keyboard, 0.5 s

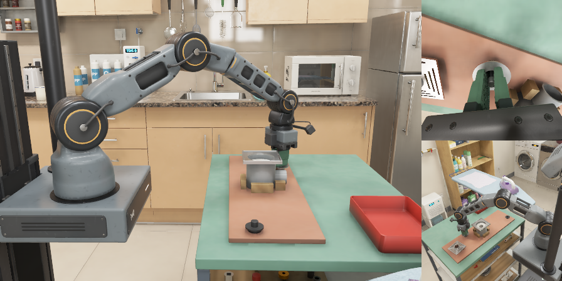R 209 348 1099, -1 100 0, 46 0 -89, 11. Base. Camera 399, 0 25 97, 100 1 0

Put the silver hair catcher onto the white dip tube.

> r30 s1 e1 x4
